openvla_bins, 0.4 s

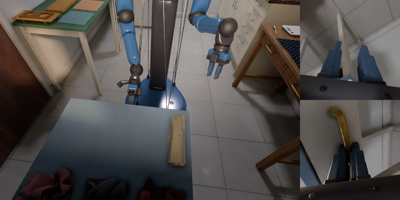R -103 45 870, -12 97 -22, 3 22 97, 10. L 318 -126 814, -6 82 57, 62 47 -62, 30. Base. Camera 727, 3 -65 -76

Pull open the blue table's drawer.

128 125 131 130 129 127 16 128 128 128 128 128 128 81 128 128 128
